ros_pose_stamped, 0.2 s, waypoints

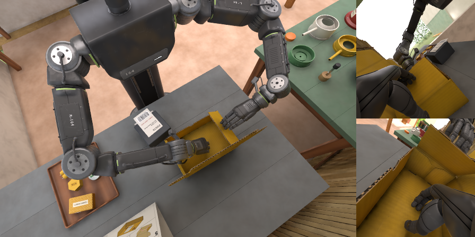R 435 32 16, -10 -1 -100, 21 98 -3, 28, tips 13 19 105, 18 60 106, 4 60 104, -11 61 103, -23 62 92. L 437 190 117, -1 -37 -93, 3 93 -37, 81, tips 13 10 103, 18 -87 105, 3 -85 106, -10 -88 102, -24 -87 86. Base. Camera 577 -101 800, -35 16 -92, 53 85 -6
right_pose: {position: {x: 0.4349, y: 0.0321, z: 0.0157}, orientation: {x: -0.104, y: -0.993, z: 0.011, w: 0.048}}
right_gripper: {position: 0.0284}
right_thumb: {thumb_x: 0.0126, thumb_y: 0.0189, thumb_z: 0.1046}
right_index: {index_x: 0.0178, index_y: 0.0599, index_z: 0.1056}
right_middle: {middle_x: 0.0040, middle_y: 0.0598, middle_z: 0.1044}
right_ring: {ring_x: -0.0110, ring_y: 0.0611, ring_z: 0.1030}
right_little: {little_x: -0.0225, little_y: 0.0620, little_z: 0.0916}
left_pose: {position: {x: 0.4365, y: 0.1899, z: 0.1169}, orientation: {x: -0.017, y: -0.982, z: 0.186, w: 0.004}}
left_gripper: {position: 0.0806}
left_thumb: {thumb_x: 0.0128, thumb_y: 0.0098, thumb_z: 0.1034}
left_index: {index_x: 0.0177, index_y: -0.0866, index_z: 0.1050}
left_middle: {middle_x: 0.0034, middle_y: -0.0848, middle_z: 0.1056}
left_ring: {ring_x: -0.0103, ring_y: -0.0884, ring_z: 0.1019}
left_little: {little_x: -0.0238, little_y: -0.0873, little_z: 0.0861}
base: {forward: 0.0000, left: 0.0000, turn_left: 0.000}

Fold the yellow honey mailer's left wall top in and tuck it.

right_pose: {position: {x: 0.4340, y: 0.0303, z: 0.0086}, orientation: {x: -0.102, y: -0.995, z: 0.000, w: 0.004}}
right_gripper: {position: 0.0287}
right_thumb: {thumb_x: 0.0126, thumb_y: 0.0192, thumb_z: 0.1046}
right_index: {index_x: 0.0178, index_y: 0.0598, index_z: 0.1056}
right_middle: {middle_x: 0.0035, middle_y: 0.0595, middle_z: 0.1055}
right_ring: {ring_x: -0.0123, ring_y: 0.0670, ring_z: 0.1045}
right_little: {little_x: -0.0226, little_y: 0.0615, little_z: 0.0916}
left_pose: {position: {x: 0.4359, y: 0.1657, z: 0.0876}, orientation: {x: -0.017, y: -0.981, z: 0.195, w: 0.005}}
left_gripper: {position: 0.0787}
left_thumb: {thumb_x: 0.0128, thumb_y: 0.0038, thumb_z: 0.1054}
left_index: {index_x: 0.0177, index_y: -0.0838, index_z: 0.1059}
left_middle: {middle_x: 0.0033, middle_y: -0.0851, middle_z: 0.1056}
left_ring: {ring_x: -0.0104, ring_y: -0.0839, ring_z: 0.1019}
left_little: {little_x: -0.0237, little_y: -0.0832, little_z: 0.0886}
base: {forward: 0.0001, left: 0.0000, turn_left: 0.000}
